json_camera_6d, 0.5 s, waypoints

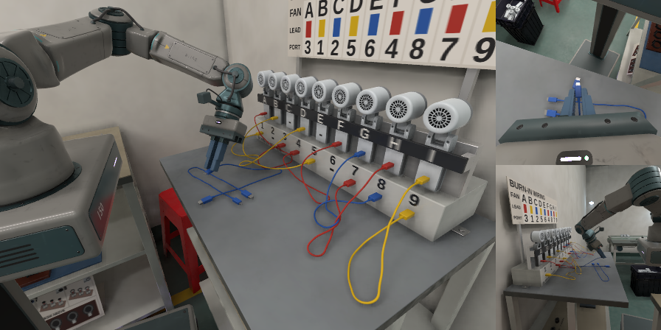R -90 2 634, -30 96 -2, -80 -24 55, 11. Camera 1173, -7 -88 -46
{"arm": {"position": [-0.090, 0.002, 0.634], "rotation": [-0.524, -0.176, -0.834, -0.799, -0.238, 0.552], "gripper": 0.011}}

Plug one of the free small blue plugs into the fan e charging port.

{"arm": {"position": [-0.017, -0.023, 0.632], "rotation": [0.114, -0.148, -0.982, -0.982, 0.131, -0.134], "gripper": 0.000}}
